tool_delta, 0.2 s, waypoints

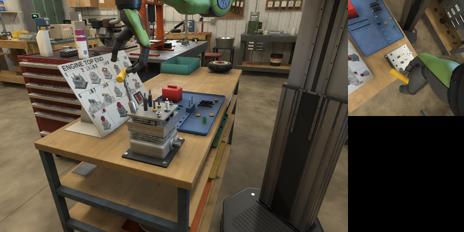R -144 117 616, -59 80 -3, 80 59 3, 33, tips 15 23 125, 21 71 125, 4 71 125, -12 71 122. Base. Camera 1240, 0 42 91, 100 1 0

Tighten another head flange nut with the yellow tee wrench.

R500509512500500500501t500500500i500500500m500499500r500500500 B500500500
